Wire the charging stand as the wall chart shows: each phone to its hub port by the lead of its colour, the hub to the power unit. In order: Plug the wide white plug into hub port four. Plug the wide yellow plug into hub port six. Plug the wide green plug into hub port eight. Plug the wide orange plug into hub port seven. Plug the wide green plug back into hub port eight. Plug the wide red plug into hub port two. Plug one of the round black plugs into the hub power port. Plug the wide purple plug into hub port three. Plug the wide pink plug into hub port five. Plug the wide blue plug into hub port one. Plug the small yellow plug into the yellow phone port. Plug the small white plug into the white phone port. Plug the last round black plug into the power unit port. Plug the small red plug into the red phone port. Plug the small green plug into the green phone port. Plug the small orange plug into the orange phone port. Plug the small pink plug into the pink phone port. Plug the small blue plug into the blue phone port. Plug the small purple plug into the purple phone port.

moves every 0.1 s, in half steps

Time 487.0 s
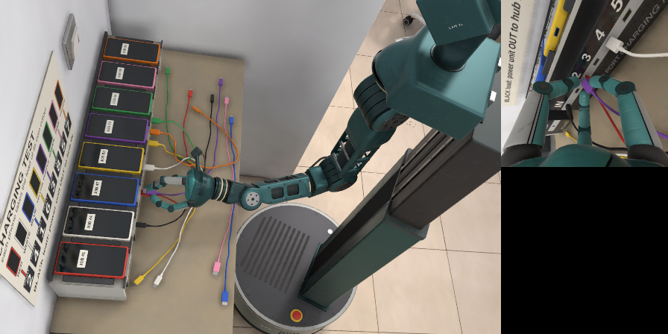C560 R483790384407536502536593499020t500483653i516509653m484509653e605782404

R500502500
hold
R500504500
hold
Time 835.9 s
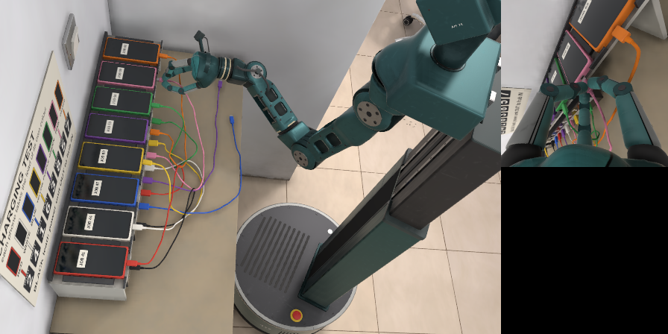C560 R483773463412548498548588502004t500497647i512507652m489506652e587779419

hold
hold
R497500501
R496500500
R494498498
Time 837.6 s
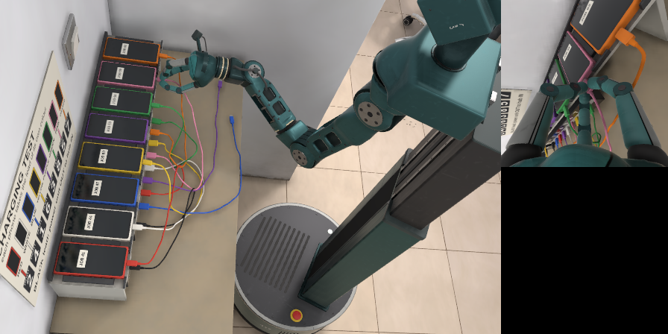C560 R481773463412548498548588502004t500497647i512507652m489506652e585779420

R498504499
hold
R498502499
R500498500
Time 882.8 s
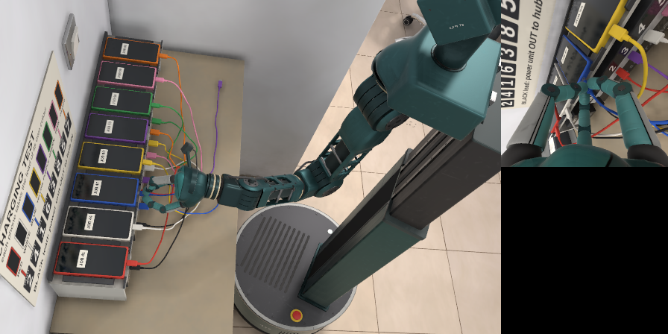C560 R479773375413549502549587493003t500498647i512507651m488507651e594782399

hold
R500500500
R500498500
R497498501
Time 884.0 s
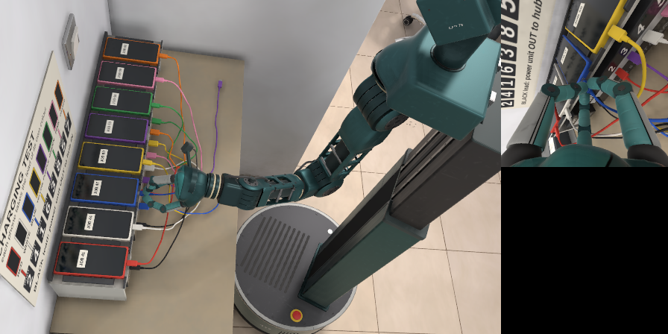C560 R479773375413549502549587493003t500498647i512507651m488507652e594782400

hold
R498502503
hold
R496500502
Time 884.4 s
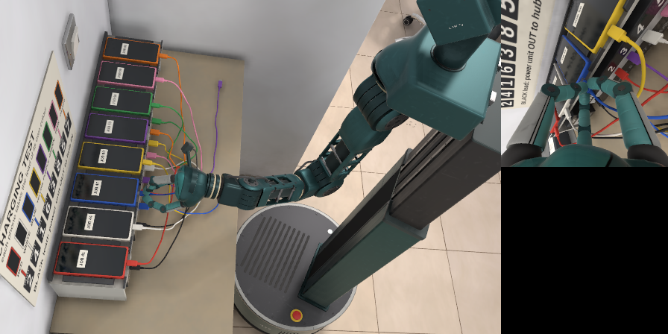C560 R479773375413549502549587493003t500498647i512507651m488507652e595782400

hold
R494500501
hold
hold
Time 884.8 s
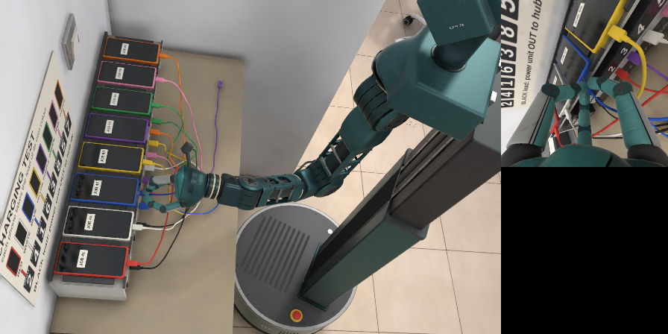C560 R479773375413549502549587493003t500498647i512507651m488507651e594782400

R496502502
R497502501
R497502498
R498502499
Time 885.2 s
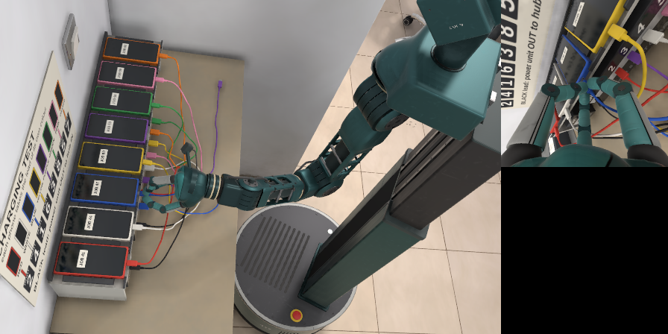C560 R479774375413549502549587493003t500498647i512507651m488507651e594782400

R499500497
hold
R497500498
hold
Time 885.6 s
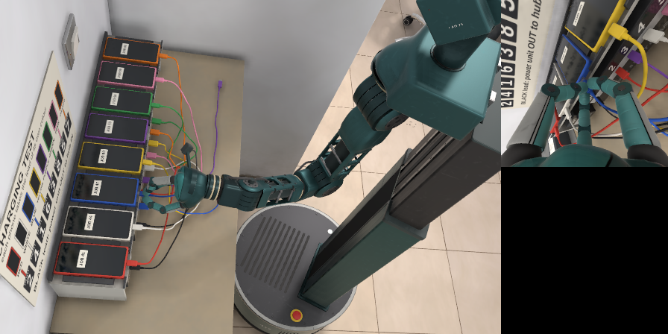C560 R479774375413549502549587493003t500498647i512507651m488507651e594782399

R496500500
R494500498
hold
hold
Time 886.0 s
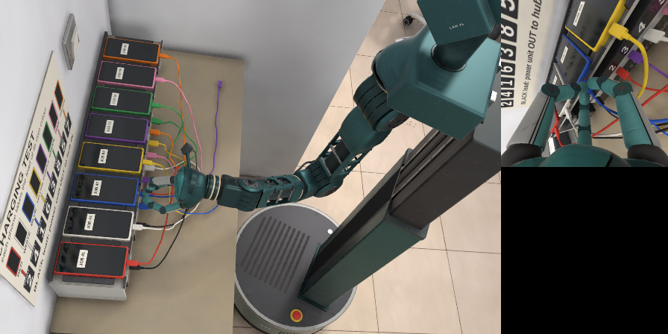C560 R479773375413549502549587493003t500498647i512507651m488507651e594782399

R497498498
R498496499
hold
R498498499
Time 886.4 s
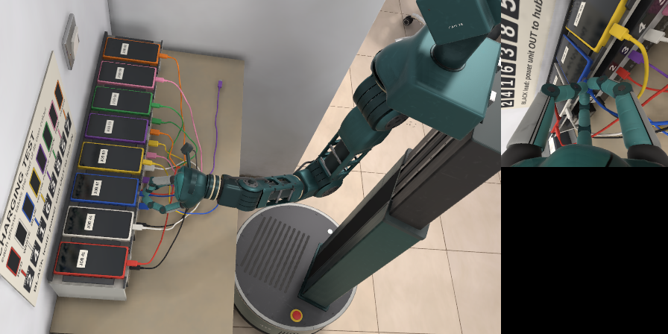C560 R479773375413549502549587493003t500498647i512507651m488507651e594782399

R501498498
R498498499
R497498501
R494498501
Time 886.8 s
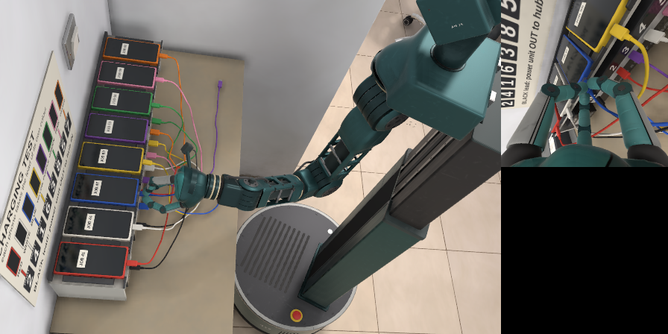C560 R479773375413549502549587493003t500498647i512507651m488507652e594782399

hold
R496502500
hold
R493502500
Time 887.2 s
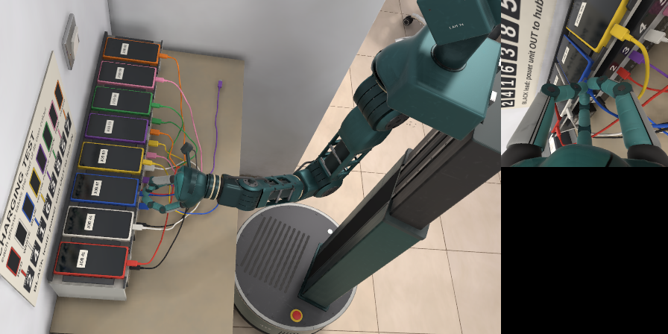C560 R479773375413549502549587493003t500498647i512507651m488507651e594782399

hold
hold
R491502499
R490502501498500499500
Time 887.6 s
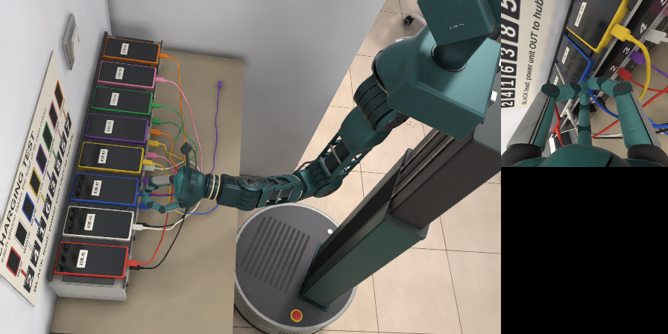C560 R479773375413549502549587493003t500498647i512507651m488507651e593782399

R490500501499500497500
R488500500
hold
R488502500499500497500
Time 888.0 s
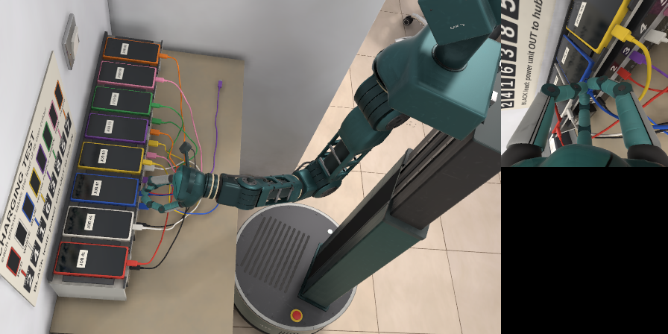C560 R478773375414551502550586492003t500498647i512507651m488507651e593782399

hold
R487502501499500497500
R488504500
R491504499
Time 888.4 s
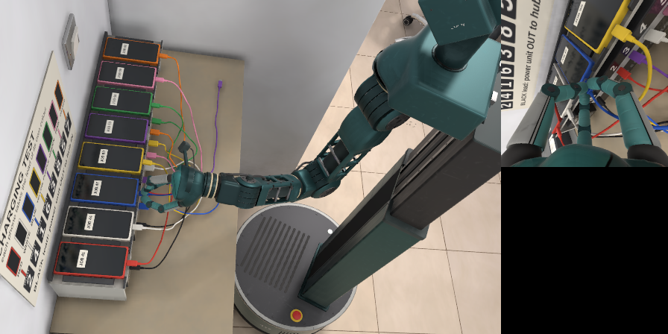C560 R478773375415552502552585492003t500498647i512507651m488507651e592781398

hold
hold
hold
R493502500
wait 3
R496502500
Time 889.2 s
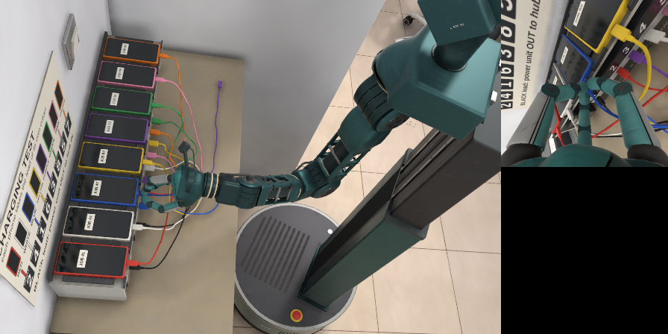C560 R478773375415552502552585492003t500498647i512507651m488507651e592782398

hold
R496504500
R498500499
hold
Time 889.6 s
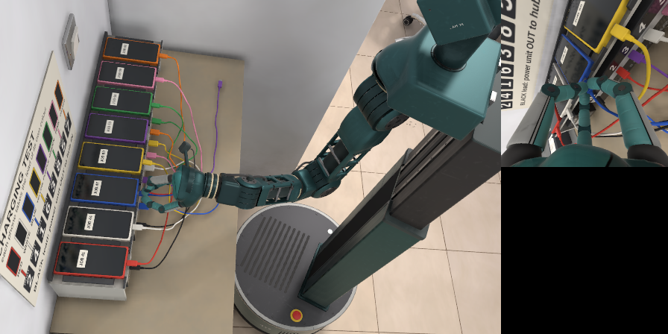C560 R478773375415552502552585492003t500498647i512507651m488507652e592782399

R497498501
R501498503
R499500502
R497500501
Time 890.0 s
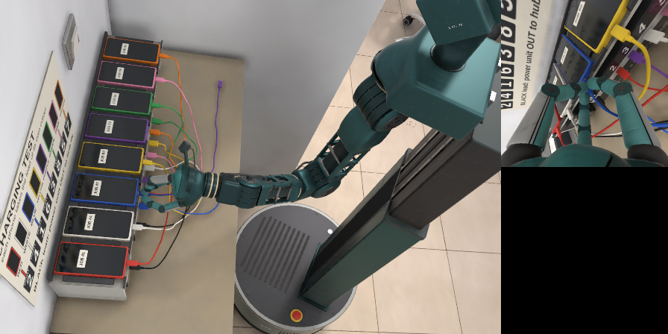C560 R478773375415552502552585492003t500498647i512507651m488507652e592782399

R494500501
R494498501
R496500502
hold
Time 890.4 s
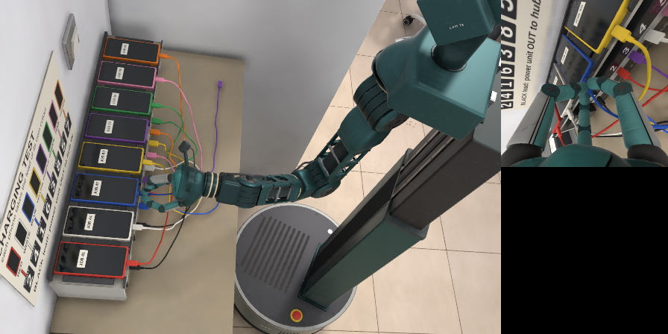C560 R478772375415552502552585492003t500498647i512507651m488507652e592782399

R499504502
hold
R499504502
R500504500
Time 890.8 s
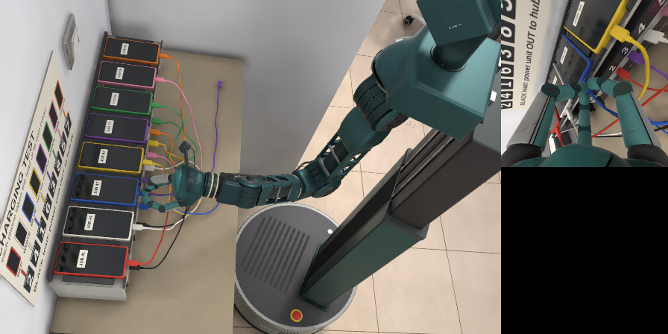C560 R479773375415552502552585492003t500498647i512507651m488507652e593782399

R499504497
hold
R496498500
R496498500
